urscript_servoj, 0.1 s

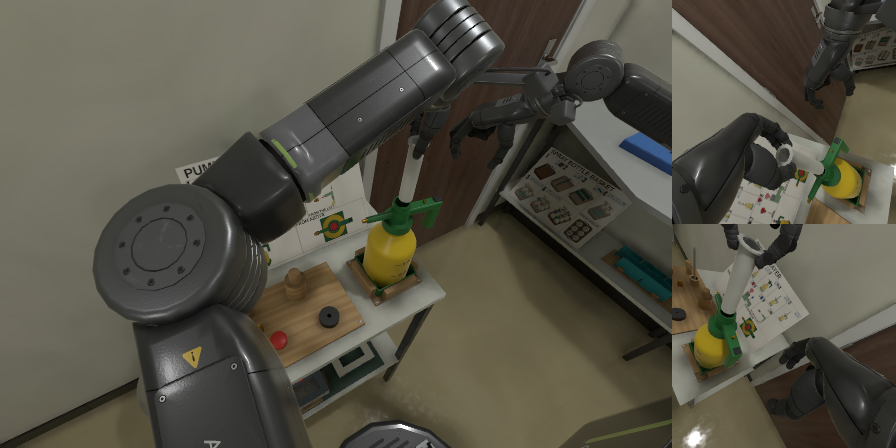R joints 87 70 -70 101 92 -69 0, 485 -329 299, 0 0 -100, 86 51 0, 55, tips 15 12 125, 24 82 126, 6 82 125, -10 40 66, -21 39 60. L joints 104 1 -76 79 73 -76 41, 482 -157 387, 6 -1 -100, -77 63 -5, 20, tips 15 -29 124, 24 -64 125, 6 -64 125, -10 -43 56, -22 -42 51. Torso joints 341. Base. Camera 165 182 703, 55 -33 -76, -48 -88 3
servoj([1.5146, 1.2265, -1.2201, 1.7648, 1.6046, -1.2101, 0.0010]) # right
rq_move(108) # right
set_thumb([0.015, 0.012, 0.125]) # right
set_index([0.024, 0.082, 0.126]) # right
set_middle([0.006, 0.082, 0.125]) # right
set_ring([-0.010, 0.040, 0.066]) # right
set_little([-0.021, 0.039, 0.060]) # right
servoj([1.8162, 0.0148, -1.3347, 1.3736, 1.2796, -1.3275, 0.7089]) # left
rq_move(202) # left
set_thumb([0.015, -0.029, 0.124]) # left
set_index([0.024, -0.064, 0.125]) # left
set_middle([0.006, -0.064, 0.125]) # left
set_ring([-0.010, -0.043, 0.056]) # left
set_little([-0.022, -0.042, 0.051]) # left
set_torso([0.341])
set_base([0.000, 0.000, 0.0000])

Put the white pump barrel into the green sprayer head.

servoj([1.5142, 1.2263, -1.2202, 1.7655, 1.6040, -1.2098, 0.0023]) # right
set_ring([-0.010, 0.039, 0.066]) # right
set_little([-0.022, 0.039, 0.060]) # right
servoj([1.8029, 0.0266, -1.3545, 1.4186, 1.2385, -1.3130, 0.7394]) # left
rq_move(241) # left
set_thumb([0.016, -0.039, 0.122]) # left
set_index([0.023, -0.058, 0.124]) # left
set_middle([0.006, -0.059, 0.123]) # left
set_ring([-0.010, -0.042, 0.056]) # left
set_base([0.000, 0.000, -0.0002])
